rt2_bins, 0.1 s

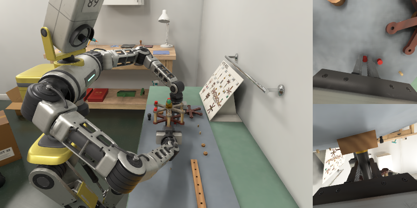R 411 116 844, 0 99 -14, -100 0 0, 29. L 456 271 788, 0 0 -100, 100 0 0, 14. Base. Camera 383 -717 1386, -3 90 -44, 100 3 0

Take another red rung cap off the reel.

0 128 128 128 128 128 128 255 128 128 128 128 128 128 255 128 128 128
